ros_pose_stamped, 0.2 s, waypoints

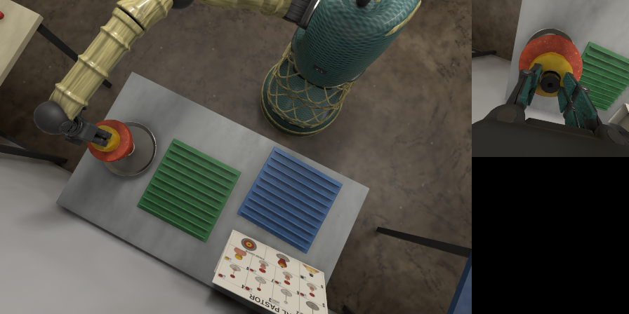R 894 -540 297, 0 0 -100, -14 99 0, 42. Base. Camera 815 -28 1229, -11 -8 -99, -51 86 -1
pose: {position: {x: 0.8942, y: -0.5396, z: 0.2969}, orientation: {x: 0.068, y: -0.998, z: -0.001, w: 0.000}}
gripper: {position: 0.0419}
base: {forward: 0.0000, left: 0.0000, turn_left: 0.000}

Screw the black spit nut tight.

pose: {position: {x: 0.8940, y: -0.5395, z: 0.2974}, orientation: {x: 0.064, y: -0.998, z: -0.002, w: 0.001}}
gripper: {position: 0.0448}
base: {forward: -0.0001, left: 0.0000, turn_left: 0.000}
